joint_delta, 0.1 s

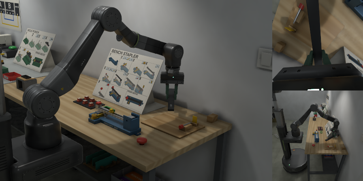R joints 9 51 58 0 71 -49, 673 -162 115, 0 0 -100, -64 76 0, 27. Torso joints 413. Base. Camera -596 -1212 668, 67 68 -30, 72 -70 2

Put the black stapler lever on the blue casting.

R494470545500485597492
